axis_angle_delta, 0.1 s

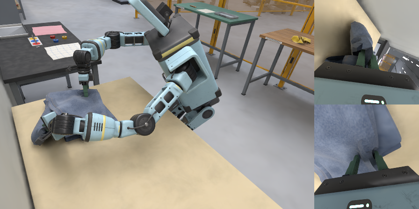R 573 66 77, 1 18 -98, -3 -98 -18, 45. L 722 353 94, 56 -63 -54, 36 -40 84, 10. Base. Camera 411 1120 750, -19 -79 -59, -98 19 6

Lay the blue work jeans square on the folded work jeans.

right position: 0.0 0.0 -0.1; rotation: -0.94 -0.34 0.07 0.4; gripper: 4.0
left position: 0.0 0.0 0.0; rotation: 0.70 -0.60 0.38 0.2; gripper: 0.0
base: 0.0 0.0 0.0
